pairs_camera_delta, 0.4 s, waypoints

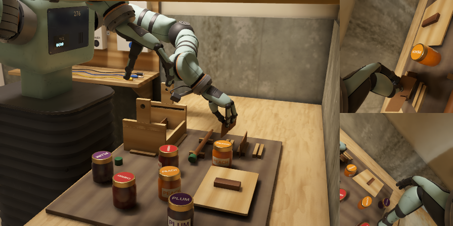R -45 -73 742, 0 94 33, 90 14 -40, 81, tips 13 -10 103, 20 89 104, 5 90 105. L 161 27 1032, 29 80 52, -82 -7 57, 0, tips 13 -35 104, 20 -43 106, 6 -44 105. Base. Camera 1272, 0 -94 -33

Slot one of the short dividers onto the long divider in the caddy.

R: position x=+0 y=+0 z=+0 thumb thumb_x=+0 thumb_y=+0 thumb_z=+0 index index_x=+0 index_y=+0 index_z=+0 middle middle_x=-1 middle_y=+0 middle_z=+0 | L: position x=-46 y=-19 z=+6 rotation rx=-0.2 ry=+16.8 rz=+6.4 thumb thumb_x=+6 thumb_y=-37 thumb_z=-25 index index_x=-6 index_y=+21 index_z=-12 middle middle_x=-3 middle_y=+20 middle_z=-13 | base forward=+0 left=+0 turn_left=+0.0
